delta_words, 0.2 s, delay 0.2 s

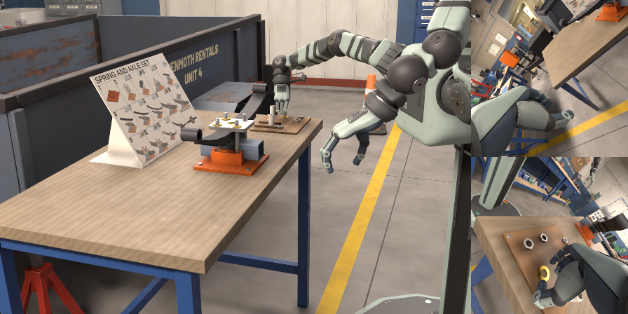R 164 574 2026, 0 100 -2, -10 -2 -99, 22, tips 13 15 90, 13 63 92, 5 36 62, -8 34 55. L 204 389 1021, 0 100 0, 100 0 -10, 40, tips 37 -22 103, 17 -75 105, 6 -75 107, -11 -74 102. Base. Camera 1388, -1 34 94, 100 3 0

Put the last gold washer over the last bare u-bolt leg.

R left 1 down 7 tipaway 0 close 1t500502500i500498500m500500500r500500499 L right 0 close 1t500500500i500501500m500501500r500499500 B500500500
